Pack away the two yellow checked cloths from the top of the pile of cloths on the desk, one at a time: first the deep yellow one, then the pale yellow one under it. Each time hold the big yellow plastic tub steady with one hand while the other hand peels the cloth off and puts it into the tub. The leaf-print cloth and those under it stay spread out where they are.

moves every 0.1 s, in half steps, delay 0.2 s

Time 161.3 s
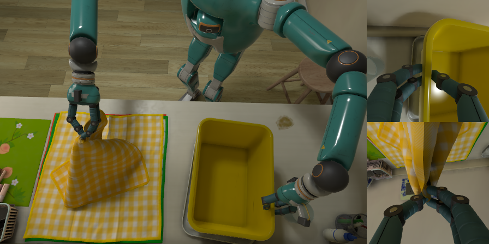C567 R434670311492561421600500490000t500494646i512506648m488504646e436633432 L573690261472593475404475513005t500511645i512485646m488493646e614629346

R520418490476502502500
R520408488472502504500
R522406486470502504500
R528400486470502504500
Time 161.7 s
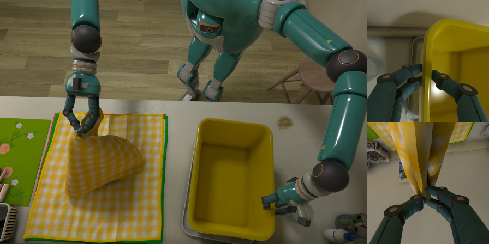C567 R437653309491547412599500489000t500494646i512506648m488504646e436626435 L573690261472593475404475513005t500511645i512485646m488493646e614629346

R534400486470502502500
R542402484470502502500
R548408482470502504500
R554412482472498504500e524490482
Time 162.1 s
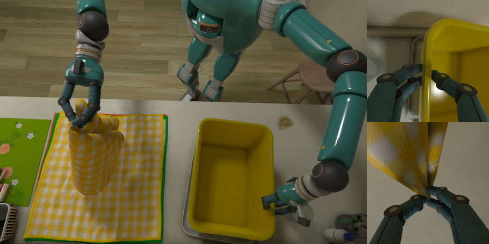C567 R444631306488526404599500488000t500494646i512506648m488504646e438621436 L573690261472593475404475513005t500511645i512485646m488493646e614629346

R558414482476496502500
R566416480480494500500
R572424480482494500500
R578430480482494502500
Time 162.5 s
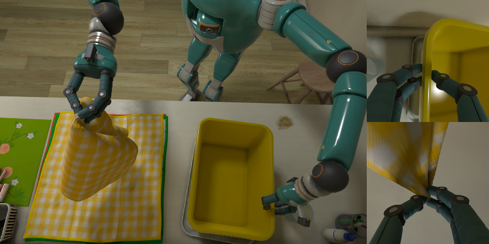C567 R456612301490507401599500490000t500494646i512506648m488503646e443618432 L573690261472593475404475513005t500511645i512485646m488493646e614629346

R582434480482492502500
R584436482482492502500
R586440484482494502500
R592448486482494500500m500479488
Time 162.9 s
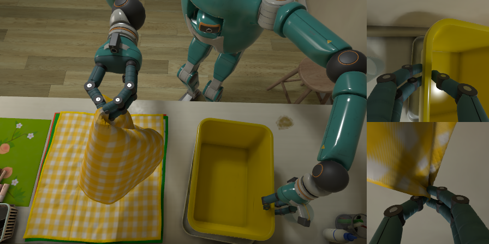C567 R474596297495494400600500495000t500494646i512506648m488503646e453617425 L573690261472593475404475513005t500511645i512485646m488493646e614629346

R596454488482492500500
R598460494488490500500
R602468498492486500500
R606478501494484500500e558488490
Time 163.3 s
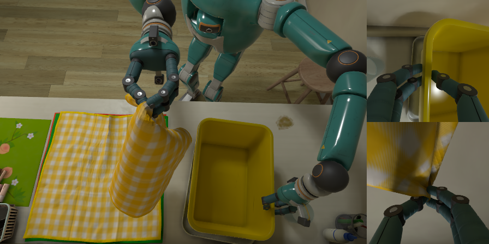C567 R494585294501482402600500501000t500494646i512506648m488503646e466617419 L573690261472593475404475513005t500511645i512485646m488493646e614629346

R606486505496484500500e554490492
R604492508498484500500
R600498508498484500500
R592496510496486500500
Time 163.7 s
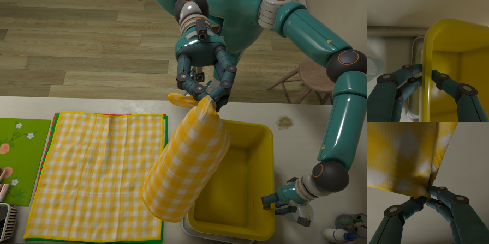C567 R518580294512478403599500512000t500494646i512506648m488503645e479615416 L573690261472593475404475513005t500511645i512485646m488493646e614629346

R582498510496488500500
R570498508498490500500
R560498506498490500500
R550498506498492500500
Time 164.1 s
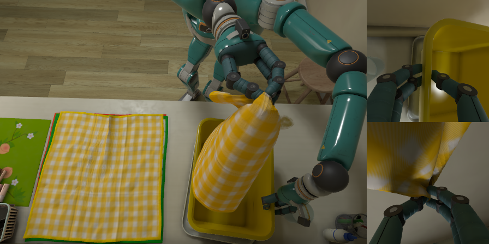C567 R537580296522477405598500522000t500494646i512506648m488503645e489616415 L573690261472593475404475513005t500511645i512485646m488493646e614629346

R538500504498494500500
R522500502
hold
hold
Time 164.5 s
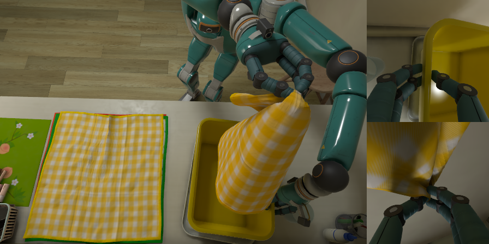C567 R547580297527476407596501527000t500494646i512506648m488503645e497616414 L573690261472593475404475513005t500511645i512485646m488493646e614629346

hold
hold
hold
hold
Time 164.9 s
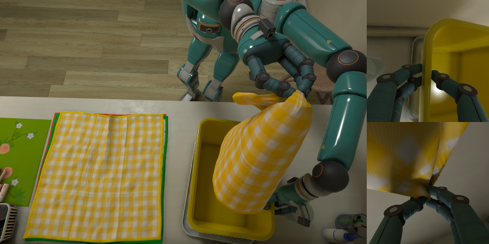C567 R548580297527475407596501527000t500494646i512506648m488503645e497617414 L573690261472593475404475513005t500511645i512485646m488493646e614629346

hold
hold
hold
hold
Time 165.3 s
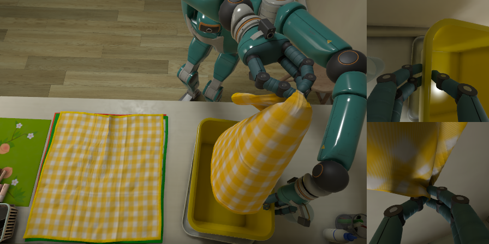C567 R548580297527475407596501527000t500494646i512506648m488503645e497617414 L573690261472593475404475513005t500511645i512485646m488493646e614629346

hold
hold
hold
hold
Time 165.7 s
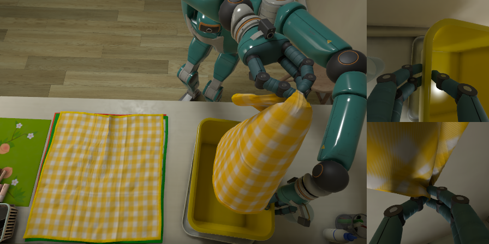C567 R547580297527475407596501527000t500494646i512506648m488503645e497617414 L573690261472593475404475513005t500511645i512485646m488493646e614629346

hold
hold
hold
hold
